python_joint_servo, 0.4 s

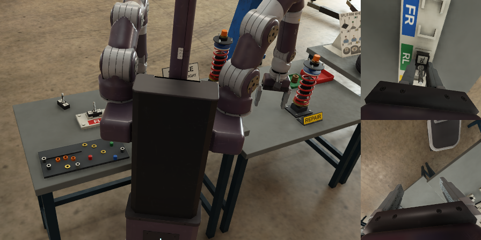R joints 40 19 17 130 0 14 -40, 270 -366 229, 0 0 -100, 0 100 0, 94. L joints -1 51 34 79 1 16 -59, 450 181 50, -1 0 -100, 86 52 -1, 30. Torso joints 885. Base. Camera -939 -15 1013, 80 -1 -60, 6 -99 9
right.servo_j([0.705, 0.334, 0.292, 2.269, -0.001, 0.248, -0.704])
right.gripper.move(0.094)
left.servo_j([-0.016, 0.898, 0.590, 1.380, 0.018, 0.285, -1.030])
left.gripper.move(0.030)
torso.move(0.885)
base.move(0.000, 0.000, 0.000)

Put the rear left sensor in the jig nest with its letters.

left.servo_j([-0.017, 0.918, 0.591, 1.366, 0.019, 0.278, -1.030])
left.gripper.move(0.022)
